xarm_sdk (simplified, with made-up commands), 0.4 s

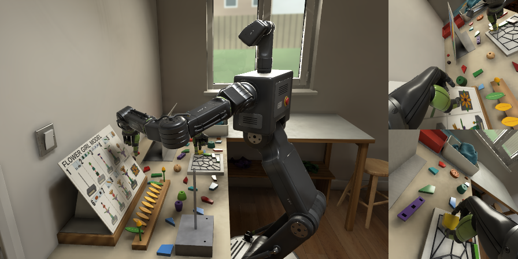R 411 -42 825, -1 0 -100, 26 -97 0, 24, tips 15 20 125, 15 73 126, 6 44 66, -10 41 59, -21 41 53. L 459 384 960, 0 1 -100, -68 73 0, 17, tips 15 -24 124, 15 -70 125, 7 -44 74, -9 -40 66, -21 -39 59. Base. Camera -433 1173 1438, 55 -77 -31, -82 -58 -2
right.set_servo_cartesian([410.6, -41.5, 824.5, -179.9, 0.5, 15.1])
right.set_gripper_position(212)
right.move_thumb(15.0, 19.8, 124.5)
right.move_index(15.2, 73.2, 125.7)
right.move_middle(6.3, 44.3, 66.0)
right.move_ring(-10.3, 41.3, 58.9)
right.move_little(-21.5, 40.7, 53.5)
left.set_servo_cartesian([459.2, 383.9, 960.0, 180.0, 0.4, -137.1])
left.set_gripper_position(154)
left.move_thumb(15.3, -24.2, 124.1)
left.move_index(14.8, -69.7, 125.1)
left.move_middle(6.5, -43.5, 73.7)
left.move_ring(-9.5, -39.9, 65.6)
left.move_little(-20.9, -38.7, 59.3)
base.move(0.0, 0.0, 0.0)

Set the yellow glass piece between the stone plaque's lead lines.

right.set_servo_cartesian([411.5, -39.6, 821.7, -179.9, 0.6, 15.3])
right.set_gripper_position(79)
right.move_thumb(15.2, 26.7, 123.6)
right.move_index(15.3, 67.0, 124.8)
right.move_middle(6.2, 44.3, 65.9)
right.move_ring(-10.5, 41.6, 58.7)
right.move_little(-21.0, 40.6, 53.4)
left.set_servo_cartesian([459.2, 384.3, 959.9, 180.0, 0.3, -137.1])
left.move_thumb(15.2, -24.4, 124.1)
left.move_index(14.7, -69.3, 125.0)
left.move_middle(6.5, -43.7, 73.9)
left.move_ring(-9.5, -40.0, 65.4)
left.move_little(-20.6, -38.8, 59.3)
